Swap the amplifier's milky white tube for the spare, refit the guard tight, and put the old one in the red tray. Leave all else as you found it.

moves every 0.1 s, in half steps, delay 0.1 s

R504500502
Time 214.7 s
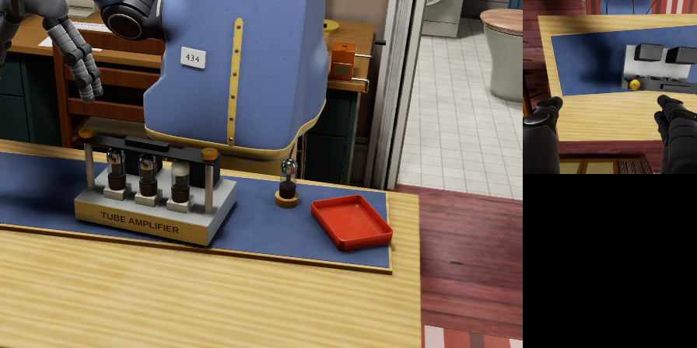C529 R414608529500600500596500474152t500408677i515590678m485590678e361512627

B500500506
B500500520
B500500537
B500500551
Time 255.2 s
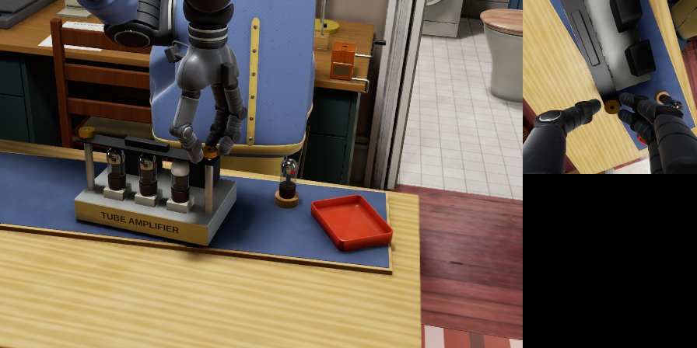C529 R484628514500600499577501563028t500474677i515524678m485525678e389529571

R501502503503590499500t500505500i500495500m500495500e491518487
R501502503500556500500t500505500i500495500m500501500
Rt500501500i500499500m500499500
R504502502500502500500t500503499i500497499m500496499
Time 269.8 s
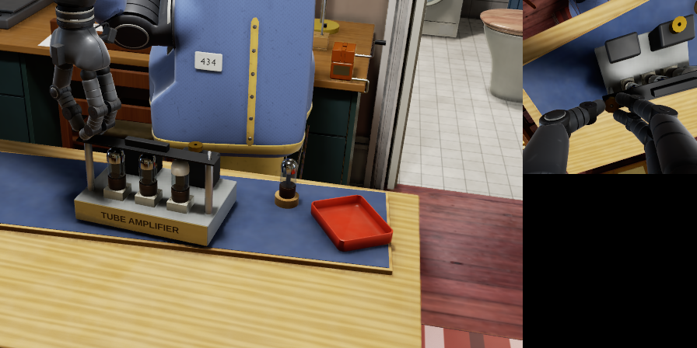C529 R430629530500600500594500465014t500481675i515518678m485517677e348529603

R504500502500406500500e508486511
R502500501500404500500
R504502502498404499500e508486511
R504502502498404499500
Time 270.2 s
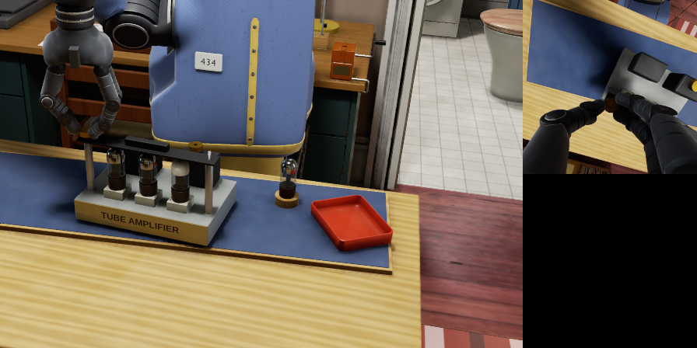C529 R430628530500600500594500535014t500481676i515518678m485516677e350526605

R504500502500404500500e510484512
R504502502500404500500
R504502502499404502500e510484512
R503502504498404499500
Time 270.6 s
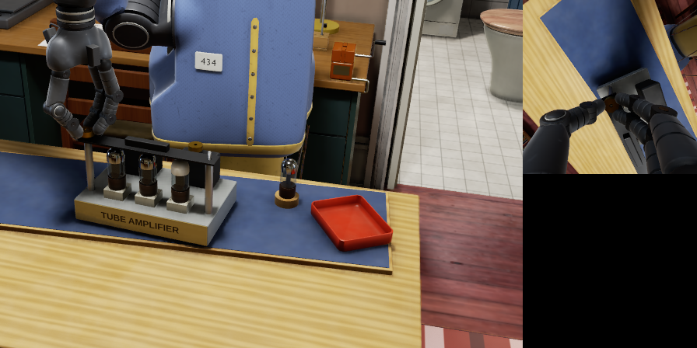C529 R430628529500600500547500588013t500481676i515518678m485516677e352523607

R504502502500404500500e512484513
R504502502500404500500
R503502504500406500500e513482513
R503502504500404500500
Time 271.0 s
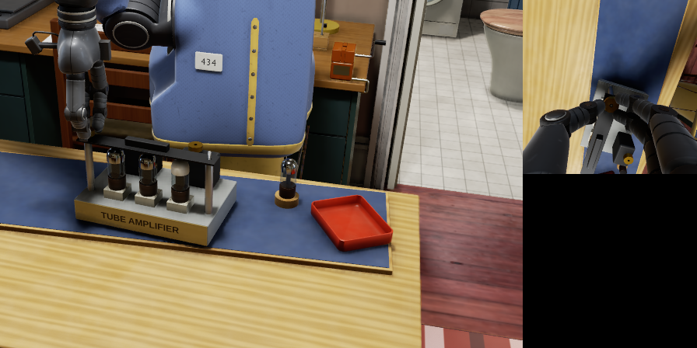C529 R431628529500600500487500599013t500481676i515518678m485516677e355520609

R503502504498402499500e513482513
R503502504498400499500
R503502504498400499500
R503502504499400502500e518482513
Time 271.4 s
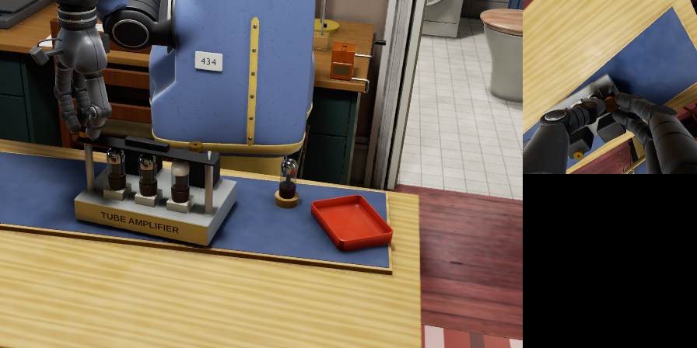C529 R431628530500600500423500564013t500481676i515518678m485516677e358516611

R503502504499400502500
R503502504500400500500e519480516
R503502504500400500500
R503502504498400499500e518480518
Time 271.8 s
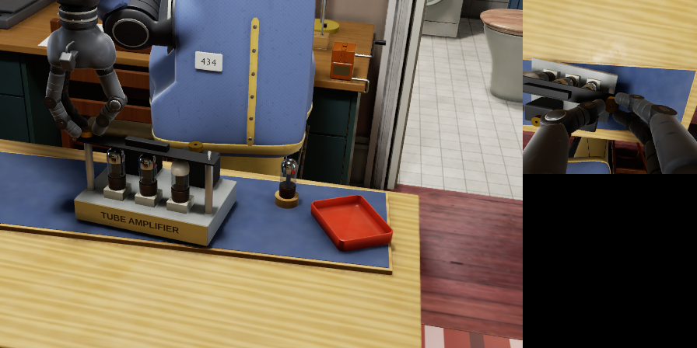C529 R431628530500600500400500495013t500481676i515518678m485516677e362512614

R503502504498400499500
R503502504500400500500t500510496i500491497m500493497
R501502503500400500500t500504499i500496499m500497499
R501500503498402499500t500499500i500501500m500501500
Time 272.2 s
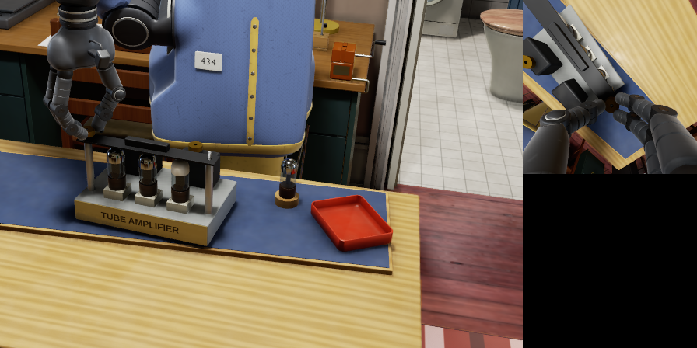C529 R431628531500600500430500429014t500481676i515518678m485516677e366508617

R503500504498428499500t500498500i500502500m500502500
R503500504500468500500t500497500i500503500m500503500
R504500502t500496500i500503500m500504500
Rt500495500i500505500m500506501
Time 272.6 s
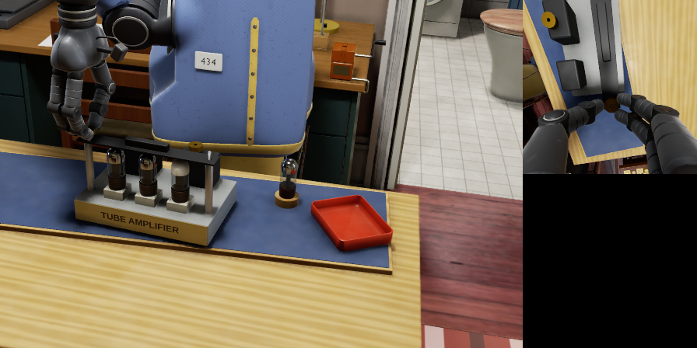C529 R431628531500600500457500410020t500478676i515521678m485519677e367507618

Rm500506501
Ri500502500e494504499
R502500501500528500500m500502500e462534477
R503500499500570500500e420578445
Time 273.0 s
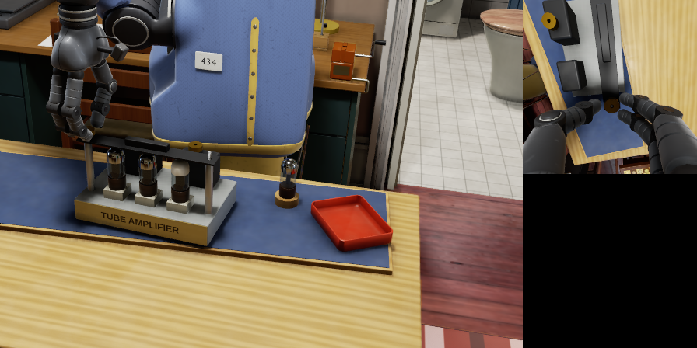C529 R431628531500600500443500418028t500474676i515525678m485525678e364510616

R499502497500594500500e407602427
R498502499502598501500e438576445
R504500502501596503500
R507498504501596503500
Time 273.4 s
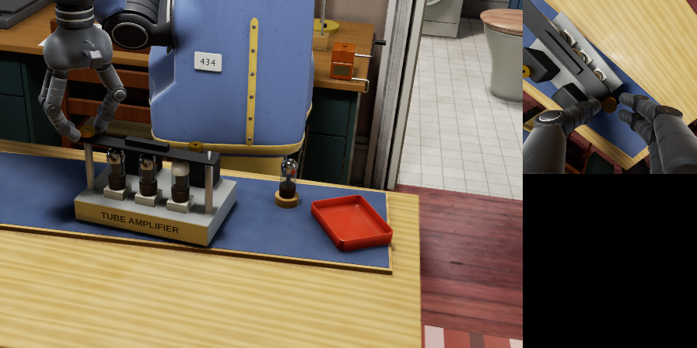C529 R431628530500600500403500476028t500474676i515525678m485525678e350526605

R505500503500596500500e491514491
R501502498500594500500
R500502500500592500500e502500501
R500502500502592501500
